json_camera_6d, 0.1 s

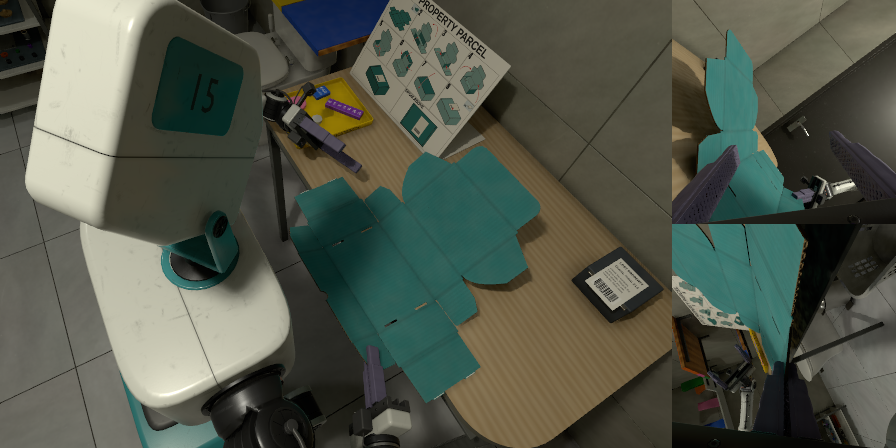R 70 260 858, -4 -68 74, -48 66 58, 2. L 26 -153 980, 71 56 -42, -35 -25 -91, 109. Base. Camera 891, 5 -53 -85
{"right": {"position": [0.070, 0.260, 0.858], "rotation": [0.874, 0.333, 0.353, -0.484, 0.658, 0.577], "gripper": 0.002}, "left": {"position": [0.026, -0.153, 0.980], "rotation": [0.615, -0.788, -0.021, -0.346, -0.246, -0.906], "gripper": 0.109}, "base": [0.000, 0.000, 0.000]}

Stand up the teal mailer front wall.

{"right": {"position": [0.075, 0.256, 0.855], "rotation": [0.792, 0.437, 0.426, -0.605, 0.657, 0.450], "gripper": 0.000}, "left": {"position": [0.074, -0.162, 0.991], "rotation": [0.600, -0.784, -0.160, -0.451, -0.166, -0.877], "gripper": 0.109}, "base": [0.000, 0.000, 0.000]}
